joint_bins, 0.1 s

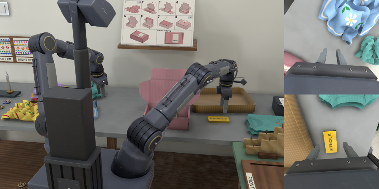R joints 28 44 4 44 -21 83 -124, 550 -522 86, 0 0 -100, -99 -15 0, 75. L joints -29 20 -11 100 -24 55 -11, 478 129 137, 24 0 -97, 63 76 15, 30. Torso joints 388. Base. Camera -1016 -443 801, 90 21 -39, 22 -98 -1

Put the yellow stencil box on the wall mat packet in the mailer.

129 131 128 130 128 123 129 167 128 128 128 128 128 128 128 70 128 128 128 128
